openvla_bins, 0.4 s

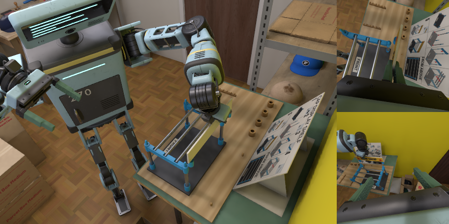R -276 -4 655, 83 54 15, -30 66 -69, 110. L 179 23 891, 38 33 86, 79 36 -49, 5. Base. Camera 937, -10 -71 -70

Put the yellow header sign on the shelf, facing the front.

128 128 128 128 128 128 255 115 121 135 128 128 128 0 128 128 128
